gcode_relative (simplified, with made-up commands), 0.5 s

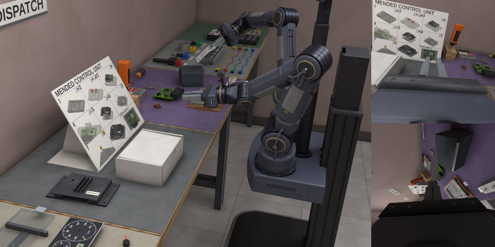R 459 -430 195, 60 63 -50, -49 -20 -85, 0. L 413 185 163, 98 4 -18, 5 -100 7, 16. Base. Camera -14 1701 788, 25 -87 -42, -96 -29 3

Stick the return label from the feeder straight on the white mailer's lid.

T1 G91 G1 X0.4 Y0.4 Z0.0 A0.0 B0.0 C0.0 S0.5
T2 G91 G1 X0.1 Y0.3 Z-0.1
M100 (base) -13.0 76.3 0.1
